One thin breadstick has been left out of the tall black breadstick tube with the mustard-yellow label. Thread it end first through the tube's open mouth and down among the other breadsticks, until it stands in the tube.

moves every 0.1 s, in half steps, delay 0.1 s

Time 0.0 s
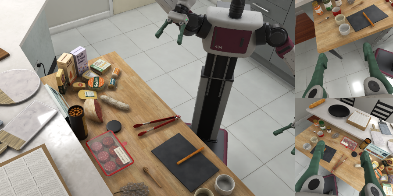C545 R526697542458559431419510557100e506665621 L658780462430565469457497590100e705753537

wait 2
R500496496500498500500
R501490490498494500500
R502486484498492498500
R501482476497490496500
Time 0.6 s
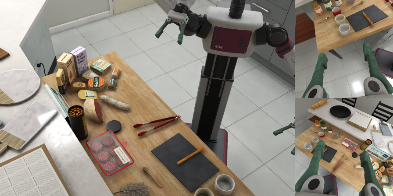C545 R526696541460558429417510555100e504666620 L658780462430565469457497590100e705753537

R502476470497486496500
R502472466497484496500
R501468462495482495500
R499466458495480495500
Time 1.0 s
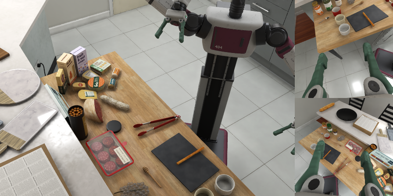C545 R526691534469558425413514547100e499670614 L658780462430565469457497590100e705753537

R498468453495478493500e463540437
R496468449495476493500e465544425
R497472443497476492500e471550420
R497478439497474490500e478548415
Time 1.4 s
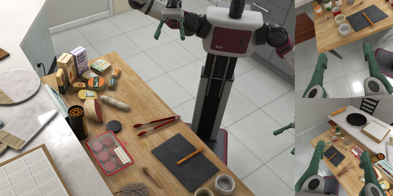C545 R525683523488557418406521528100e490679600 L658780462431565469457497590100e705753537

R500484436499474490500e486552412
R494488429499478488500e495552405
R476492411499492478500
R456504394504510468500
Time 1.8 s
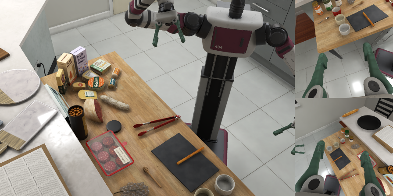C545 R524679507509557418406531511100e487690580 L658780462431565469457497590100e705753537

R451526385510520463500
R461554385518522464500
R477578388528520465500
R494600397536520468500
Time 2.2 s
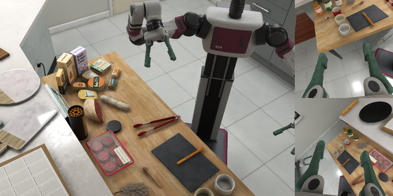C545 R515688482516563424420553527100e493702557 L658780462431565469457497590100e705753537

R511620411542522473500
R527632427547524477500
R539638446551522482500
R550638466552518488500
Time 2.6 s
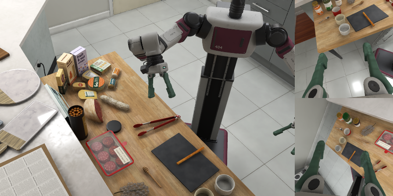C545 R519715464521582447437553556100e506710539 L658780462431565469457497590100e705753537

R560630485551514494500
R564618500549510498500
R565606514546506501500
R562590523540502503500
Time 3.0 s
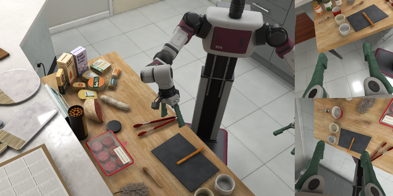C545 R533744461522595480444529578100e521715528 L658780462431565469457497590100e705753537

R555576527536500504500
R545560528530500506500
R537544525524500505500
R526532519518500504500
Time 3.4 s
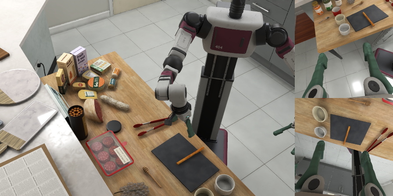C545 R545759467519598505444506583100e532717523 L658780462431565469457497590100e705753537

R515518512510498503500
R505506507
hold
hold
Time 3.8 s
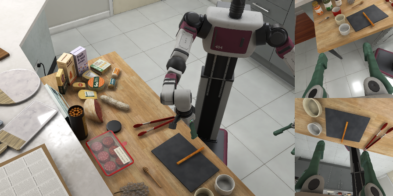C545 R548763469517598512443500582100e536718522 L658780462430565469457497590100e705753537

R500500500
hold
R500504500 L500504500
R500510500e500508500 L500510500e500510500
R500522500e500520498 L500520500e500522500
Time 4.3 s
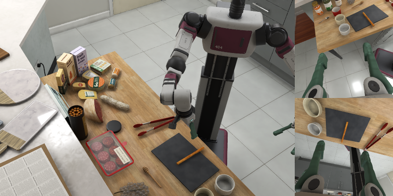C545 R547763469517598511443500582100e536718522 L658780462430565469457497590100e705753537

R500530500e500530500 L500530500e502532500
R500538500e500536500 L500540500e500538500
R500548500e500540500 L500548500e498542502
R500548500e500540500 L500546500e498542502
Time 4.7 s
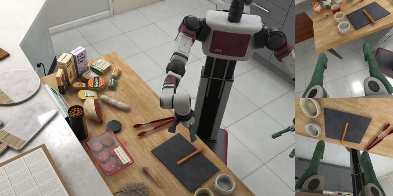C545 R547770469517598512443500582100e536724522 L658787462431565469457497590100e705759537

R500540500e500538500 L500540500e500540500
R500536502e500538500 L500538502e500540500
R500534502e500536500 L500536502e500538500
R500534500e500534500 L500534500e500536500
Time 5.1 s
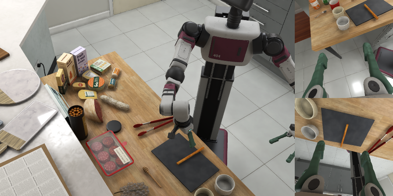C545 R548780469517598512443500582100e536734522 L658797462430565469457497590100e704768538

R500538500e500536500 L500536500e500538500
R500538500e500538500 L500538500e500538500
R500536500e500536500 L500536500e500538500
R500534500e500534500 L500536500e500538500
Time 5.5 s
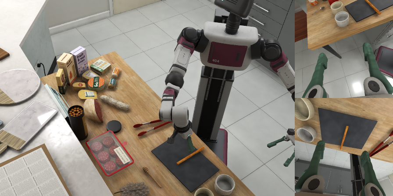C545 R548788469517598512443500582100e536742522 L658805462430565469457497590100e704776538

R500536502e500536500 L500534500e500538500
R500540502e500538500 L500538500e500538500
R498536500e500534500 L500534500e500536500
R500536500e500534500 L500536502e500538500
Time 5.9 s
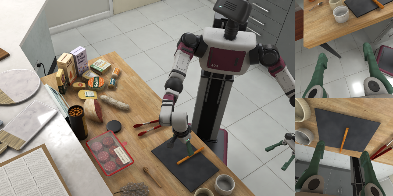C545 R548796469517598512443500582100e536750522 L658813462430565469457497590100e704785538

R500534500e500536500 L500536502e500538500
R500536502e500536500 L500536500e500538500
R500536500e500536500 L500536500e500538500
R500538500e500538500 L500538500e500540500
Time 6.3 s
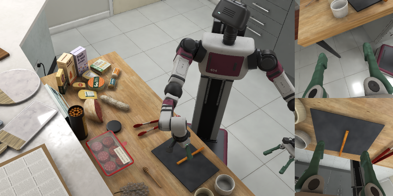C545 R547804469517598512443500582100e536758522 L658821462430565469457497590100e704793538

R500538500e500538500 L500538500e500540500
R500536500e500536500 L500536500e500538500
R500538500e500536500 L500536500e500538500
R500534502e500536500 L500534500e502538500
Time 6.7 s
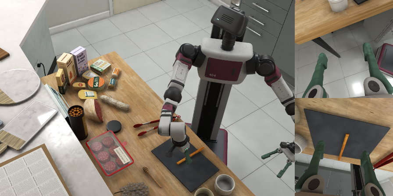C545 R547813469517598512443500582100e536767522 L658830462430565469457497590100e704801538

R500526502e500534500 L500526500e504534498
R500516500e500520498 L500516500e504522498
hold
L500500502
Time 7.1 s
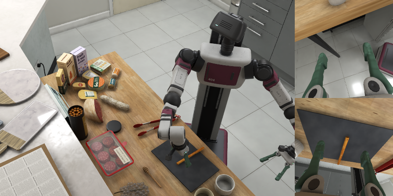C545 R547819469517598512443500582100e536773522 L658835462430565469457497590100e705808537

hold
hold
hold
R496514502500500500460
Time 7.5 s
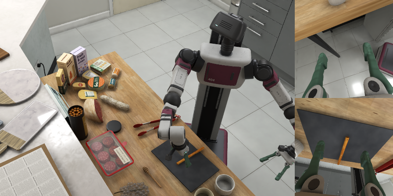C545 R547818469517598511443500582100e536773522 L658835462430565469457497590100e705808537

R494528503502500500460
R492540503502500500460
R494542503
R496540502
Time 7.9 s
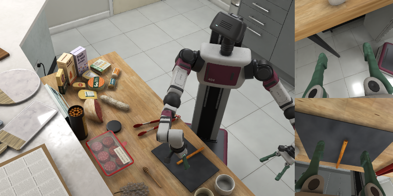C545 R546825470517598513443499582099e536775522 L658835462430565469457497590100e705808537

R496536500498500500460
R498528500498500500460 L500500500
R500520500500500500460
R500510500500500500460
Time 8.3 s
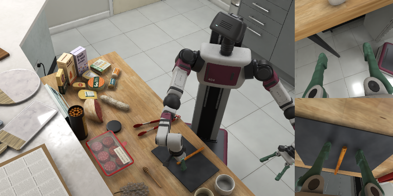C545 R546832470517598512443500582065e536778523 L658835462431565469457497590100e705808537

hold
hold
R500504498500500500464
hold
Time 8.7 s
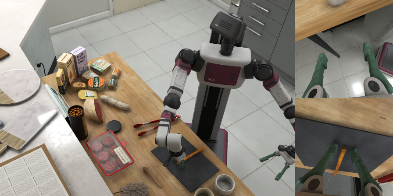C545 R545832470517598512443500582032e536778523 L658835462430565469457497590100e705808537

R500504500
hold
hold
hold
R500500502500500498497
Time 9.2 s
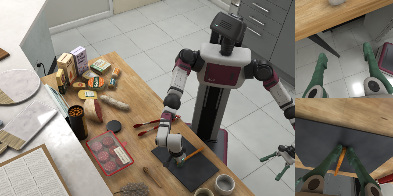C545 R546833470517598512443500582012e536778523 L658835462431565469457497590100e705808537

hold
hold
hold
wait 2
R490488497498500502500
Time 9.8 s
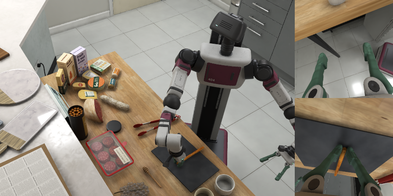C545 R546833470518598512443500582012e536779523 L658835462430565469457497590100e705808537

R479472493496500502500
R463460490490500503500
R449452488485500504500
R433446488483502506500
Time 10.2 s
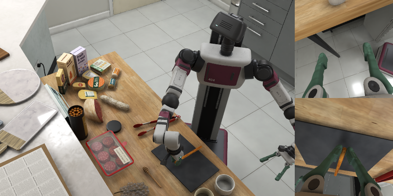C545 R541828468516598508443503582012e533777524 L658836462430565469457497590100e705808537

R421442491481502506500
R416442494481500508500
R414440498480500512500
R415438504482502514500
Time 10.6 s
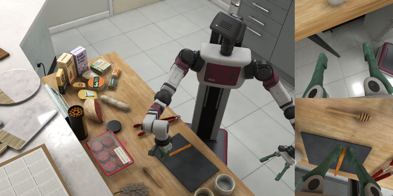C545 R527817466512599496444511582012e523775528 L658836462430565469457497590100e705808537

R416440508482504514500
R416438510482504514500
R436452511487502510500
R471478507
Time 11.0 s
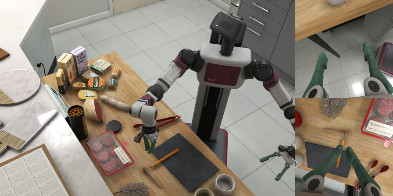C545 R505801468501598480444517581008e513771533 L658836462430565469457497590100e705808537

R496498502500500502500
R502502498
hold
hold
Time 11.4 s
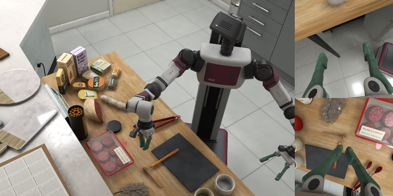C545 R502799468498597477443518580008e511770535 L658836462430565469457497590100e705808537

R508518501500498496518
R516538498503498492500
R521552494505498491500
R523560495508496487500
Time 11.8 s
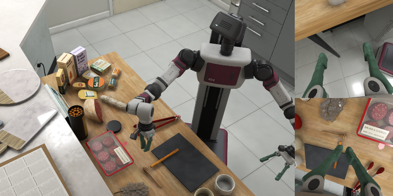C545 R504803468501598478443518580008e512772535 L658835462431565469457497590100e705808537

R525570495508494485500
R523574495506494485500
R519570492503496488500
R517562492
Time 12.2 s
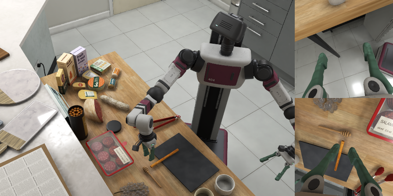C545 R508816467511598484442520579026e515775533 L658836462431565469457497590100e705808537

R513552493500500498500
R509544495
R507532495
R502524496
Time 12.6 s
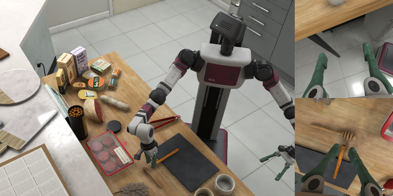C545 R512830465516598485442521579026e518777532 L658835462431565469457497590100e705808537

R500512498
hold
hold
R500498500500500500484
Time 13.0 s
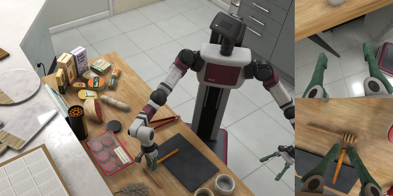C545 R512833465516598485442521579026e519778531 L658836462430565469457497590100e705808537

hold
hold
hold
hold
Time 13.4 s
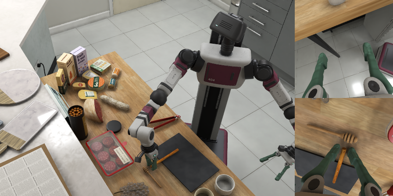C545 R512833465516598485442521579020e519778531 L658836462430565469457497590100e705808537

hold
hold
R500500500500500500497
hold
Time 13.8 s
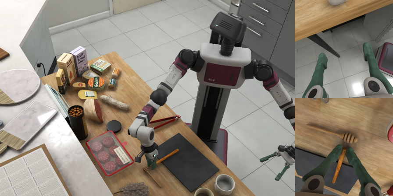C545 R512833465516598485442521579012e519778531 L658836462430565469457497590100e705808537

hold
R498482500
R494462499500500502500
R486444500498498504500
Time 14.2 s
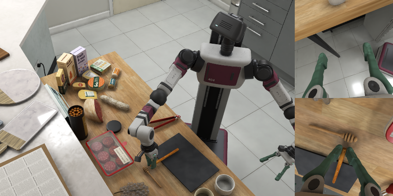C545 R512830465515598485442521579012e519777531 L658836462431565469457497590100e705808537

R480430502496498503500
R470416502491498505500
R459408507491500509500
R450408514491500511500
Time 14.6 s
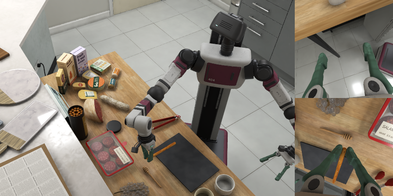C545 R506814465511597480440523577012e515773532 L658836462430565469457497590100e705808537

R444412517488502513500
R437418523486504516500
R430426528486506518500
R422434533485508522500
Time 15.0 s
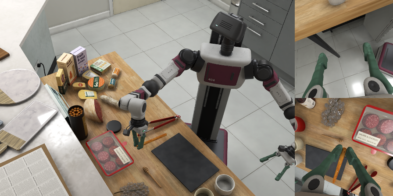C545 R493795469500596471439523576012e508767537 L658836462430565469457497590100e705808537

R417442534485510526500
R415450536485510528500
R415454536483512528500
R419454535482510530500
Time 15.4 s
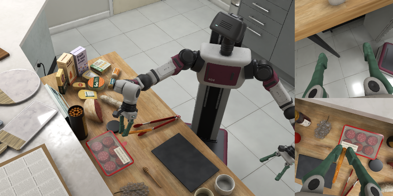C545 R475782477479589460441520578012e499765547 L658836462430565469458497590100e705808537

R423450535482508532500
R431442536480506530500
R439432535480504530500
R445422538480504530500
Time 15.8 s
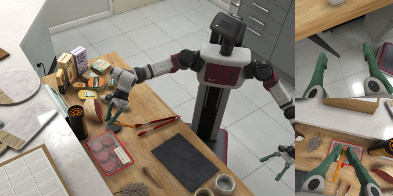C545 R458770485457575450441518579012e492764559 L658836462430565469457497590100e705808537

R449416540480504530500
R448414544482506530500
R448418548482508530500
R444424550482510530500
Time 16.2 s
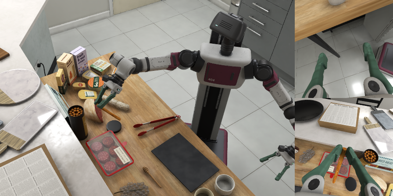C545 R447752494440555443440516578012e487758572 L658835462430565469457497590100e705808537

R440432551484512530500
R436444549486516531500
R434458547486516531500
R433474542488514531500
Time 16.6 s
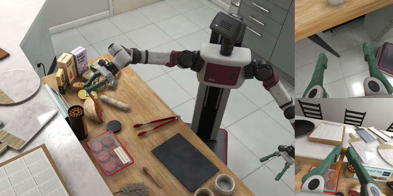C545 R433738505423533445445512583012e486752584 L658835462430565469458497590100e705808537

R433488538490512533500
R440504531494508532500
R449516524499504526500
R464526516500500518500
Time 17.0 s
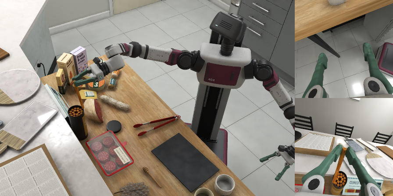C545 R419737513414510449449504586012e486748594 L658835462430565469457497590100e705808537

R477528509501498512500
R489518505501500506500
R498506502502500502500
hold
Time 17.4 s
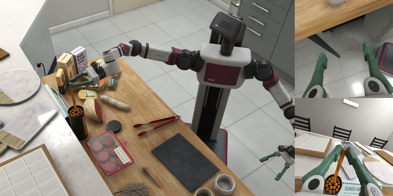C545 R414741515414503449449499586012e486748598 L658835462430565469457497590100e705808537

hold
R498504502
R494510501498502498500
R496516502
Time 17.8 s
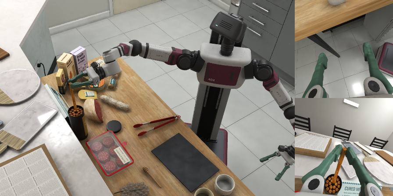C545 R414742515414504449449499586012e486748598 L658835462430565469457497590100e705808537

R498520500
R500520500
R500520500
R500520500
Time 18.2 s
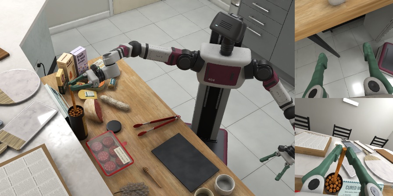C545 R414746515414504449449500586012e486750598 L658835462431565469457497590100e705808537

R500518500
R500510500
hold
hold
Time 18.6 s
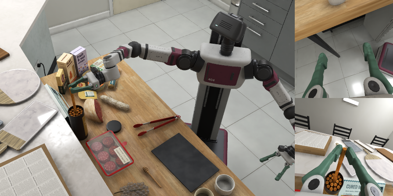C545 R414749515414504449449500586012e486751598 L658835462431565469457497590100e705808537

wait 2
R500504500 L500502500
R502512500e500510502 L500512500e500512500
R502526500e500524502 L500528500e500528500
R500538500e500536502 L500540500e500538500
